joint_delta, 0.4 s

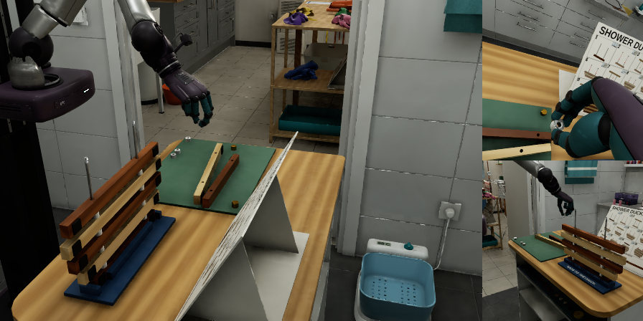R joints -38 43 -62 111 91 33 -55, 574 -53 227, 6 16 -98, 93 -36 0, 8, tips 14 37 124, 24 59 126, 6 59 124, -11 43 56, -22 42 51. Torso joints 752. Base. Camera 1011 -1160 689, -26 86 -44, 96 28 0

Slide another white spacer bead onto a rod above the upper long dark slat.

R632490463436433601509492t504513496i498490497m500496498r500500500l500500500 B500500500
